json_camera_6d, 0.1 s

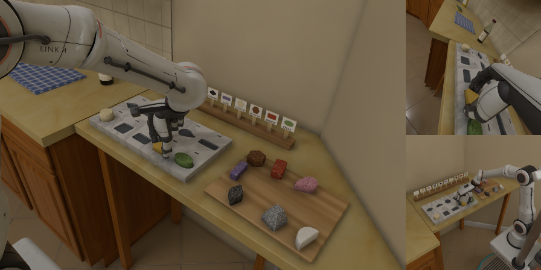R -121 29 905, -6 81 59, -38 -56 74, 51, tips 21 30 177, 34 103 178, 9 103 178, -14 59 84, -31 57 75. Base. Camera 604, 4 -81 -58
{"arm": {"position": [-0.121, 0.029, 0.905], "rotation": [-0.924, 0.182, -0.337, -0.379, -0.563, 0.735], "gripper": 0.051, "thumb": [0.021, 0.030, 0.177], "index": [0.034, 0.103, 0.178], "middle": [0.009, 0.103, 0.178], "ring": [-0.014, 0.059, 0.084], "little": [-0.031, 0.057, 0.075]}, "base": [0.000, 0.000, 0.000]}

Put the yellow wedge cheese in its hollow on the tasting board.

{"arm": {"position": [-0.121, 0.028, 0.904], "rotation": [-0.924, 0.182, -0.336, -0.379, -0.562, 0.735], "gripper": 0.053, "thumb": [0.022, 0.029, 0.177], "index": [0.034, 0.103, 0.178], "middle": [0.009, 0.104, 0.178], "ring": [-0.014, 0.058, 0.090], "little": [-0.030, 0.056, 0.082]}, "base": [0.000, 0.000, 0.000]}
